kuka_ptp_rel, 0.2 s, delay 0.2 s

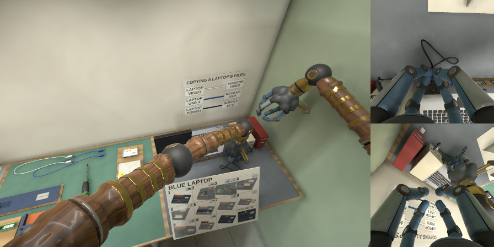R joints 64 67 -75 89 82 -85 -85, 756 -406 339, 21 36 -91, -29 91 30, 30, tips 0 -24 179, 24 0 178, 0 25 179, -25 0 178. L joints -28 57 -57 32 46 -76 23, 665 -283 53, 1 0 -100, -85 53 -1, 4, tips 0 11 178, 12 0 177, 3 -12 178, -12 3 178. Torso joints 528. Base. Camera 118 -6 952, 68 0 -73, 0 -100 0

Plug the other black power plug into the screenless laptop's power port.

R: PTP_REL {A1 -0.03, A2 0.00, A3 0.00, A4 -0.06, A5 0.01, A6 0.01, A7 -0.03}
R: GRIP(29.5)
L: PTP_REL {A1 -0.56, A2 0.49, A3 0.26, A4 -1.50, A5 0.29, A6 0.49, A7 -0.70}
L: GRIP(0.0)
L: SET_thumb({thumb_x 0.0, thumb_y -0.8, thumb_z -1.0})
